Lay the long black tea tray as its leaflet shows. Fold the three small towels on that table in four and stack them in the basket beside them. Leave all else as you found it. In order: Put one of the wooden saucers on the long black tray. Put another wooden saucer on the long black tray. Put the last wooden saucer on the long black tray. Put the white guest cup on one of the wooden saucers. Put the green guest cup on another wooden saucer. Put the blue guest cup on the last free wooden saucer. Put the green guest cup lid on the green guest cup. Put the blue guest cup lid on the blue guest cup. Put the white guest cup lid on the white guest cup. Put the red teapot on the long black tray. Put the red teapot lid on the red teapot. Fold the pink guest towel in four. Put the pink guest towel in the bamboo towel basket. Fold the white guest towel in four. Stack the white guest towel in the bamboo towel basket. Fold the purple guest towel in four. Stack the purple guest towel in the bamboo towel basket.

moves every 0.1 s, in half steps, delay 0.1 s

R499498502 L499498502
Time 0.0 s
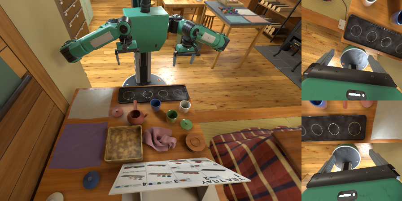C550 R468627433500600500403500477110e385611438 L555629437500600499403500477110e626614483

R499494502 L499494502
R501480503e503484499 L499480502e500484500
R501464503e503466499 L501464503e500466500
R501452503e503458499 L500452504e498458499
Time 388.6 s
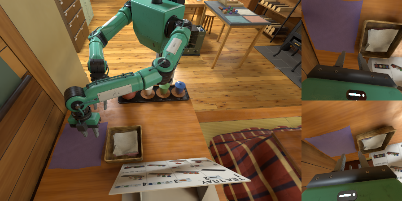C550 R436646358498582443600500497041e415611479 L435646320499599483600501497040e515597378

R498498504
hold
hold
L500496504
R498496504
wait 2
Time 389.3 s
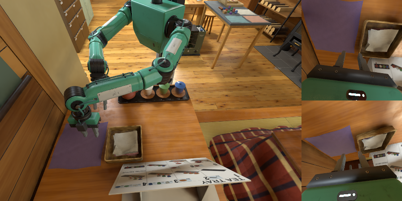C550 R436646358498582443600500497041e415611479 L435645320499599483600501497040e515597378

hold
B503497501
B510490505
B521481510
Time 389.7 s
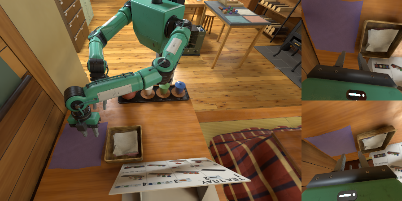C550 R435646357498582442600500498041e412611478 L434645320499599483600501498040e513597378

L496500505 B530472514
B538464517
R498500504 B541461518
B542461519
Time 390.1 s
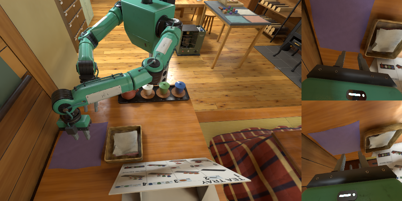C550 R421646353502582442600500503041e394611473 L422646316500599483600501503040e499597378

B538464518
B533469515
B524478511
B513488506
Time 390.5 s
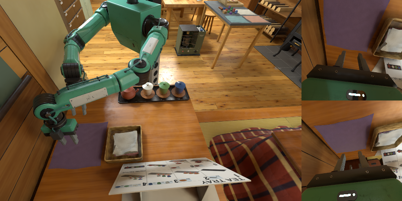C550 R410646348504582443600500507041e377611467 L412646311501599483600500507040e487597377

hold
hold
hold
hold
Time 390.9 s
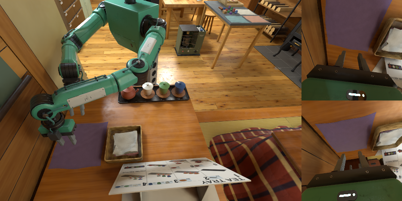C550 R410646348504582443600500508041e376611466 L413645311500599483600501508040e486597376

hold
hold
hold
hold
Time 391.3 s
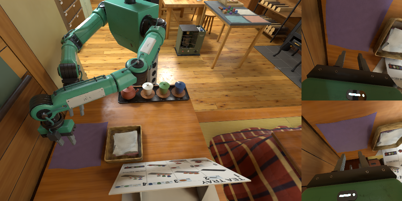C550 R409646348504582443600500508041e376611466 L412645311501599483600501508040e486597377

hold
hold
R499508502 L500506500498500499500
R497520501 L497520496496502500500
R495540497500502500500 L494540490491502500500
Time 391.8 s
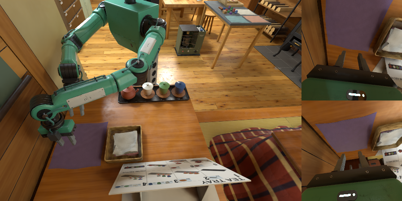C550 R409648348504582443600500508041e376612466 L412647310501598483600501507040e486598377

R493556496500504500500 L493554483487502498500
R493566496500504500500 L492564480486504497500
R493566496 L493564483485504499500
R496550498 L495552491489502499500
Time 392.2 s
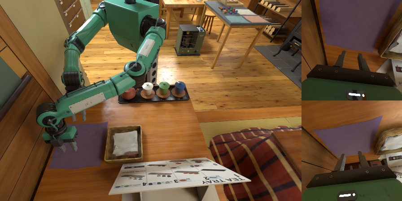C550 R408661346503582443600500505041e379618467 L410660306501597474600500505040e483604378

R500536500 L497536496
R499528502 L500528500
R498528504500502500500 L501526503
R498528504 L500528504
